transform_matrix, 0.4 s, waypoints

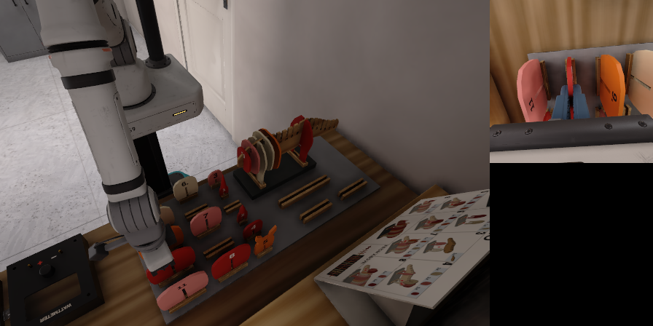R 550 -115 876, 0 0 -100, -100 1 0, 5. Base. Camera 853 -107 1495, -55 38 -74, 55 84 3
matrix: -0.010 -1.000 -0.004 0.550 -1.000 0.010 0.003 -0.115 -0.003 0.004 -1.000 0.876; gripper: 0.005
base: 0.000 0.000 0.000

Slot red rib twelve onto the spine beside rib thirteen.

matrix: 0.105 -0.994 -0.002 0.547 -0.994 -0.105 0.002 -0.103 -0.002 0.002 -1.000 0.934; gripper: 0.000
